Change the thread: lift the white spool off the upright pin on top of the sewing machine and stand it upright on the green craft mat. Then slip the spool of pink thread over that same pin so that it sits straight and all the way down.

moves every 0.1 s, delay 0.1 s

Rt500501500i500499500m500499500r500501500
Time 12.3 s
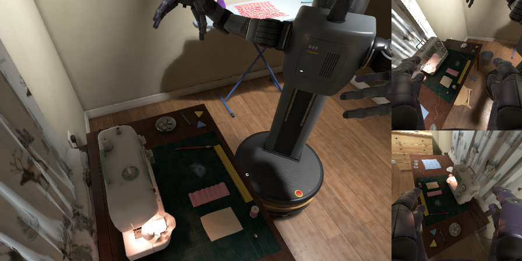C547 R482612480483549415403476506151t522413676i522587676m478587676r478413676e534660593 L599606378426552541561528574151t522588676i522412676m478412676r478588676e707652387

R499500498t500509500i500491500m500491500r500509500
R497501494500501500500t500512500i500488500m500488500r500512500
R493503487500502499500t500511500i500489500m500489500r500511500
R489505479500503499500t500507499i500490499m500490499r500510499
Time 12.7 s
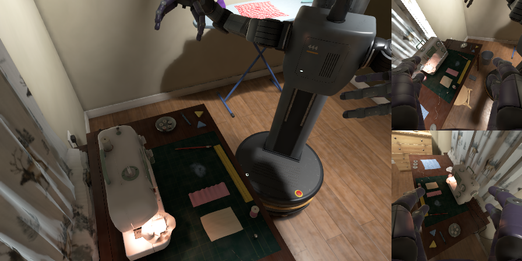C547 R481612478482549415403476507134t522423676i522577676m478577676r478423676e534659593 L599606378426552541561528574151t522588676i522412676m478412676r478588676e706652387

R486507472500505498500t500505500i500489500m500489500r500511500
R483508467501507498500t500505500i500489500m500489500r500511500
R482508465501508497500t500507500i500488500m500488500r500512500e480482491
R482508464500508497500t500508500i500489500m500489500r500511500e478484488
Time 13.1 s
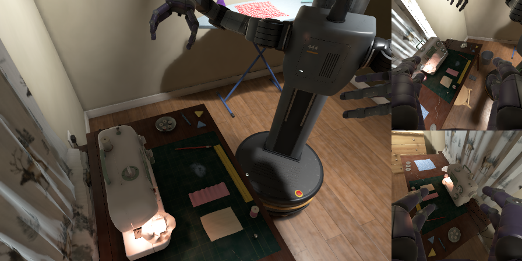C547 R475616465477551417403479514114t522431676i522563676m478563676r478437676e528653591 L599606378426552541561528574151t522588676i522412676m478412676r478588676e707652387

R481508465500509497500t500508500i500489500m500489500r500511500e478483487
R481509465500510497500t500508500i500488500m500488500r500512500e479482487
R481509465500511497500t500509500i500488500m500488500r500512500e478482484
R481509465500511497500t500509500i500488500m500488500r500511500e475484478
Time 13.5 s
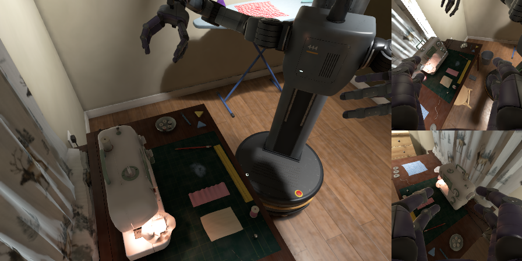C547 R466620450469553421405484527088t522442676i522549676m478549676r478451676e518645585 L599606378426552541561528574151t522588676i522412676m478412676r478588676e706652387

R481508465500511496500t500509500i500495500m500495500r500505500
R481509465501511496500t500510500i500496500m500496500r500504500
R480510465501512497500t500511500
R480510465500512497500t500506499i500487498m500487498r500513498
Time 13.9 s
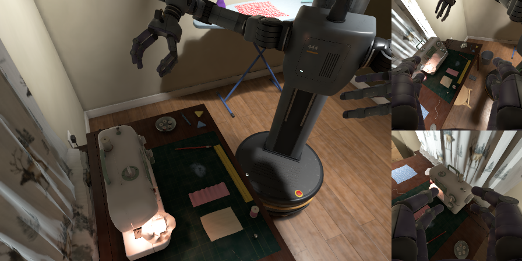C547 R458624434460557428410490542068t522454676i522541676m478541676r478459676e507638574 L599606378426552541561528574151t522588676i522412676m478412676r478588676e707652387

R481510466500512496500t500503500i500499500m500499500r500501500
R481510467501511496500t500507499i500492499m500492499r500508499
R480511467501511497500t500502501i500505501m500505501r500495501
R479511466500511497500
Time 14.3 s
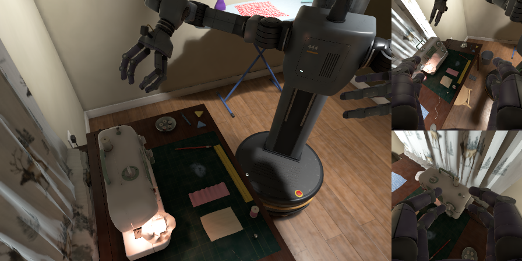C547 R449629419452560436418494556053t522462675i522534675m478534675r478466675e497634558 L599606378426553541561528574151t522588676i522412676m478412676r478588676e707652387

R479512467500510497500t500498500
R479512468501509497500
R479513468501509497500
R479514469500508498500
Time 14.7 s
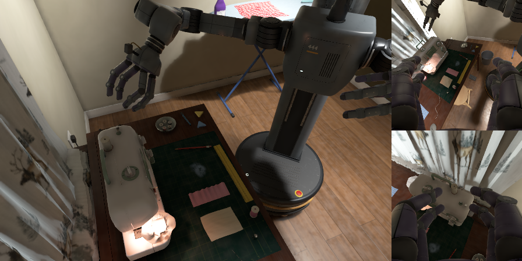C547 R440635404447564444426498568059t522461676i522539676m478539676r478461676e490634540 L599606378426553541561528574151t522588676i522412676m478412676r478588676e707652387

R478516470500507499500e495497467
R478517471500506499500
R479515474500504499500
R482516479500502500500
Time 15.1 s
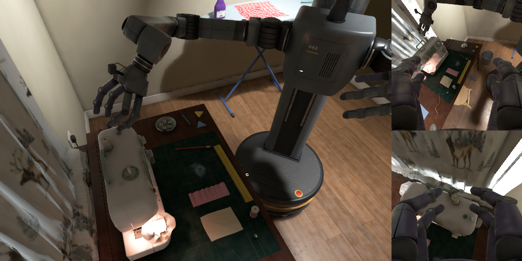C547 R430642391444566450433500574059t522461676i522539676m478539676r478461676e488633524 L599606378426553541561528574151t522588676i522412676m478412676r478588676e707652387

R486513485
R491509492
R495504497
R498501499
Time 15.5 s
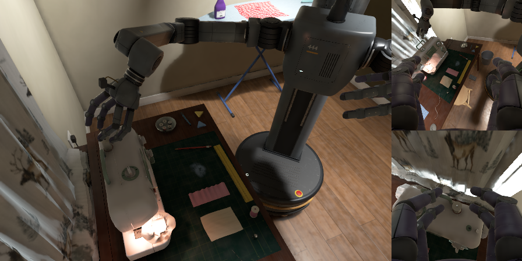C547 R425647385443566451434500575059t522461676i522539676m478539676r478461676e487634516 L599606378426553541561528574151t522588676i522412676m478412676r478588676e707652387

R500500500
hold
hold
R499504500t500504501i500494500m500494500r500506500
R499509499t500511501i500488500m500488500r500512500
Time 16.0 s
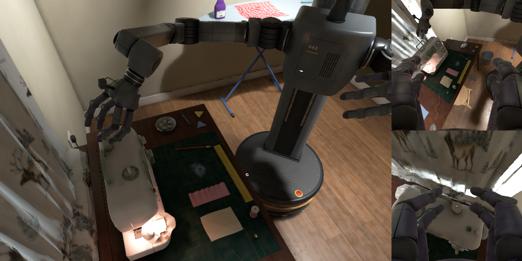C547 R425648385443566450434500575059t522461676i522539676m478539676r478461676e487634516 L599606378426552541561528574151t522588676i522412676m478412676r478588676e707652387

R497515497t500512500i500487500m500487500r500513500
R497519497t500513500i500487500m500487500r500513500
R497518498t500503499i500496499m500496499r500504499
R498511498t500506498i500492497m500492497r500508497
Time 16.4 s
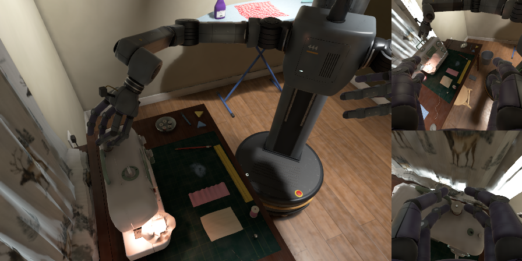C547 R423655384443566451434500575030t522475676i522524676m478524676r478476676e487635516 L599606378426552541561528574151t522588676i522412676m478412676r478588676e707652387

R499504499t500501500i500499500m500499500r500501500
R501501500t500504499i500495499m500495499r500505499
Rt500506499i500492498m500491498r500509498
Rt500508497i500489496m500488496r500512496
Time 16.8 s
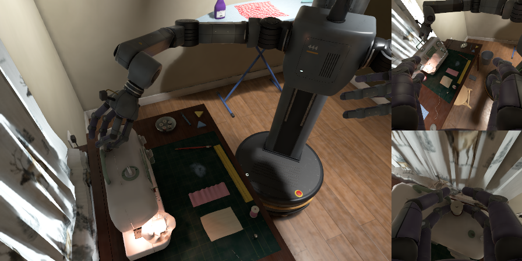C547 R423657383443566450434500575022t522479675i522520675m478521675r478479675e487636516 L599606378426552541561528574151t522588676i522412676m478412676r478588676e707652387

Rt500505498
R500499500t500502499i500496499m500490497r500510497
R500495500i500499500
R500489500
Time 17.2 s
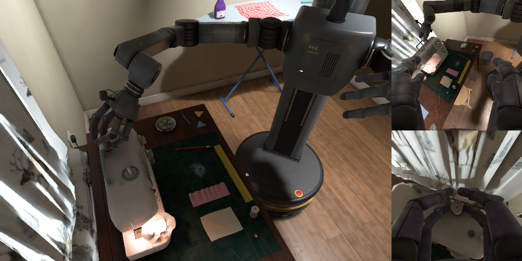C547 R423657383443566450434500575007t522485673i522510672m478520675r478480675e487636516 L599606378426552541561528574151t522588676i522412676m478412676r478588676e707652387

R500483500
R500479500
R500478500
R501478501
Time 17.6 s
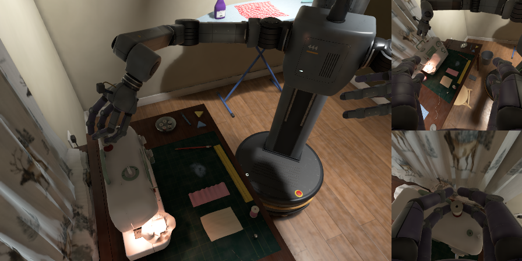C547 R423649383443566450434500575007t522485673i522510672m478520675r478480675e487635515 L599606378426552541561528574151t522588676i522412676m478412676r478588676e707652387

R505477501
R512478501
R525485503
R538492505500499500500
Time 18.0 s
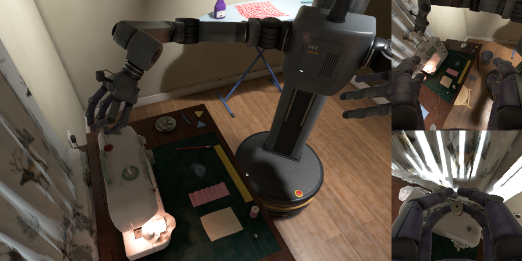C547 R427640384443566450434500575006t522485673i522510672m478520675r478480675e487632514 L599606378426552541561528574151t522588676i522412676m478412676r478588676e707652387

R547499507
R551504507500499500500
R552510507500498500500
R551517507500498499500
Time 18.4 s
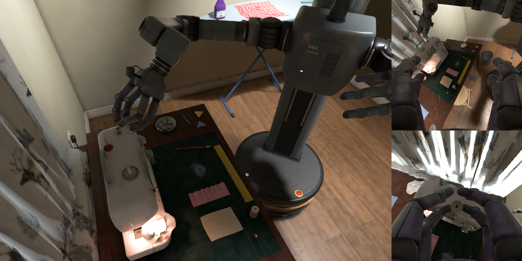C547 R448640387444565449433500574006t522485673i522510672m478520675r478480675e487633520 L599606378426552541561528574151t522588676i522412676m478412676r478588676e706652387

R548524506501498499500
R544530506501498499500
R540535505500498499500
R536540504500498499500
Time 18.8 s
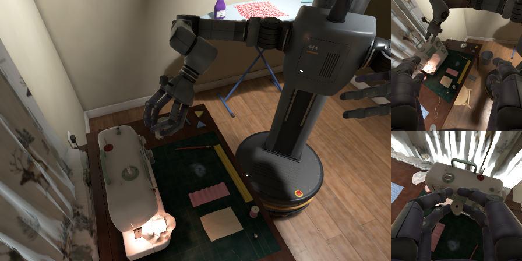C547 R468651390445565447430500572006t522485673i522510672m478520675r478480675e488635526 L599606378426552541561528574151t522588676i522412676m478412676r478588676e706652387

R531544504501498499500e502502507
R527547504501498500500
R523548504500497500500
R520550503
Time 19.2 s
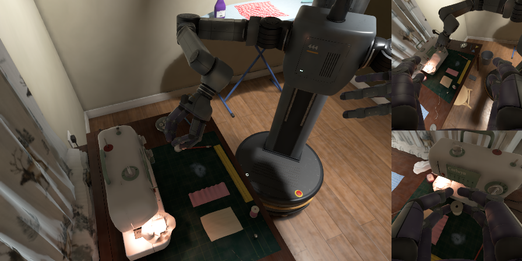C547 R482671392447565446428499570006t522485673i522510672m478520675r478480675e488636529 L599606378426552541561528574151t522588676i522412676m478412676r478588676e707652387

R516551502500498499500
R514552502500498499500
R512552502501498500500
R511552502500498500500
